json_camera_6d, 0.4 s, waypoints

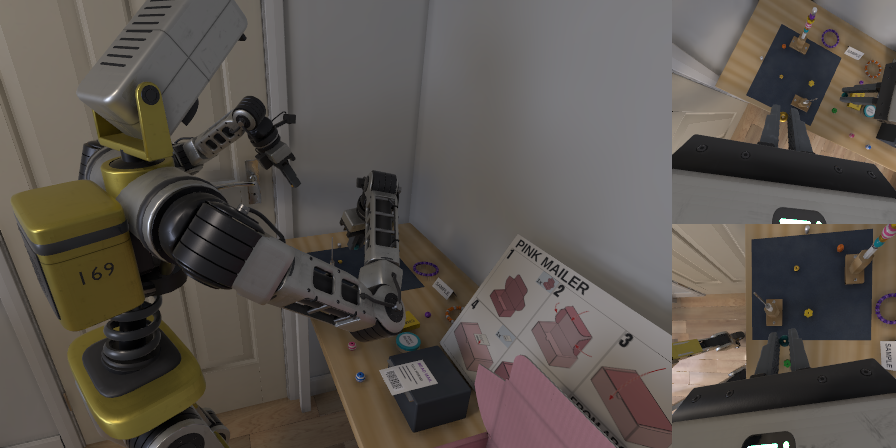R 49 48 1010, -22 61 76, 88 -21 43, 14. L -110 -112 1042, 42 67 61, 51 37 -77, 12. Base. Camera 648, 0 -90 -44
{"right": {"position": [0.049, 0.048, 1.010], "rotation": [-0.420, -0.761, 0.495, 0.880, -0.208, 0.427], "gripper": 0.014}, "left": {"position": [-0.110, -0.112, 1.042], "rotation": [0.747, -0.638, 0.188, 0.514, 0.375, -0.772], "gripper": 0.012}, "base": [0.000, 0.000, 0.000]}

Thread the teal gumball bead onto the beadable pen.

{"right": {"position": [0.028, 0.028, 0.993], "rotation": [-0.463, -0.751, 0.471, 0.849, -0.224, 0.478], "gripper": 0.000}, "left": {"position": [-0.110, -0.112, 1.042], "rotation": [0.749, -0.637, 0.185, 0.510, 0.376, -0.774], "gripper": 0.000}, "base": [0.000, 0.000, 0.001]}
